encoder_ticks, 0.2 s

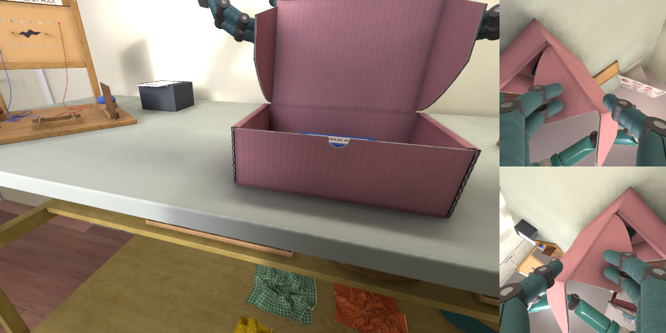R joints 96 65 -50 79 -55 75 -8, 594 -120 983, -1 75 -66, -75 -44 -50, 49, tips 0 -33 145, 12 32 146, -12 34 147. L joints 90 59 -35 77 -64 84 -6, 596 127 986, -2 -75 -66, 74 -46 50, 49, tips 0 33 145, 12 -32 146, -12 -32 146. Torso joints 380. Base. Head 17 25. Camera 183 27 935, 86 26 -43, 29 -96 0
3145,2789,1483,2947,1423,2904,1960,49,0,-33,145,12,32,146,-12,34,147,3076,2725,1647,2921,1319,3002,1984,49,0,33,145,12,-32,146,-12,-32,146,380,0,0,2048,2241,2338

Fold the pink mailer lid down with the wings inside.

3128,2804,1489,3021,1405,2849,1985,49,0,-34,145,12,33,146,-12,33,146,3049,2740,1658,2999,1306,2953,2006,49,0,34,145,12,-33,147,-12,-32,147,380,0,0,2048,2239,2338
